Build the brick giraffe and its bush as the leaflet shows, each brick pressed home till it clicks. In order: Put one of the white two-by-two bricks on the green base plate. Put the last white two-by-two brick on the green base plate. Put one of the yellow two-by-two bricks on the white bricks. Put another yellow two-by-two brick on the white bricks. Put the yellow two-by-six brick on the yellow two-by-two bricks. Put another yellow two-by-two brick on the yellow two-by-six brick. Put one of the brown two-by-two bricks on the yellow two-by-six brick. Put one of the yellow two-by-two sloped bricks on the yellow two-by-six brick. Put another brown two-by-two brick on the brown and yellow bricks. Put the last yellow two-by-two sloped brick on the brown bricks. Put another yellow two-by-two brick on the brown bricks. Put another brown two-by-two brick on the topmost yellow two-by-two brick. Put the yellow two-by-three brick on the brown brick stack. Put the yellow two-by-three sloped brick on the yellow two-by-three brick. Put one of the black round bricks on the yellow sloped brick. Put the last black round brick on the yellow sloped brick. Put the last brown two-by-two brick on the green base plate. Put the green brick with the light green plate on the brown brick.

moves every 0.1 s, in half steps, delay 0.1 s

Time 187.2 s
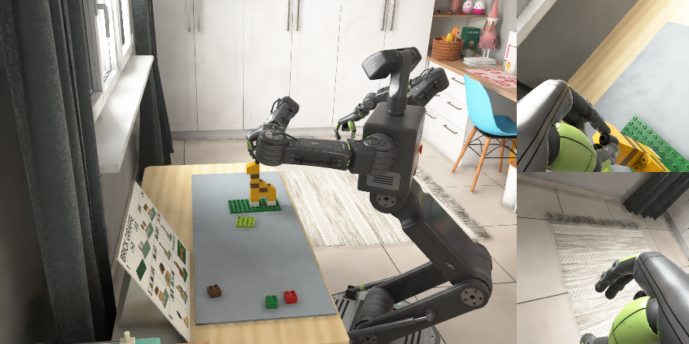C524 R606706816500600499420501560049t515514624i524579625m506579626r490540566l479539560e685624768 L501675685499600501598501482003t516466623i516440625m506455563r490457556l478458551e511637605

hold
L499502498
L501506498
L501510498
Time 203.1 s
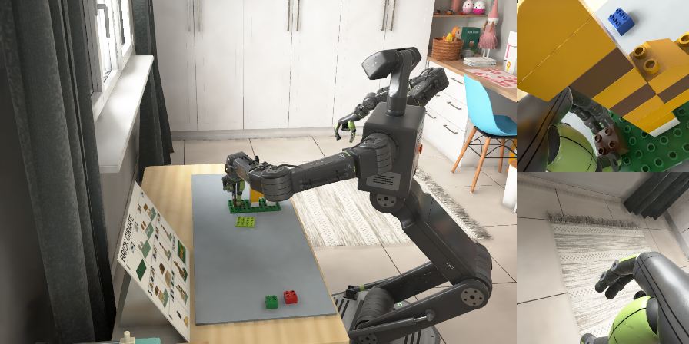C524 R606706816500600499420501560049t515514624i524579625m506579626r490540566l479539560e685624768 L483717680498600500516501401026t516475624i524434625m505434625r490457556l478458551e515659588

L501522498
hold
Lt502471490m500512495
Li498515495
Lt502477493i498511497m500509497
L501510498t501492498i499504499m500503499
L501502498t500501500i500499500m500499500
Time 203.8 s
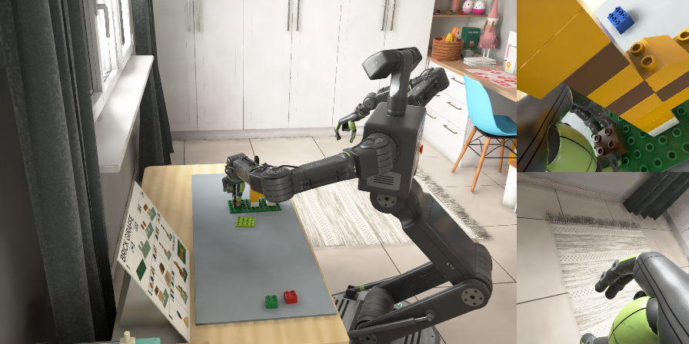C524 R607706816500600499420501560049t515514624i524579625m506579626r490540566l479539560e685624768 L483718680498600501516501401026t515475624i523434625m506434624r490457556l478458551e515659588

L501500498t500503500i500497500m500497500
L501496498t500501500i500499500m500499500
L497482497t500502500i500498500m500498500
L496468493500498500500t500506500i500493500m500494500r500501501l500501501
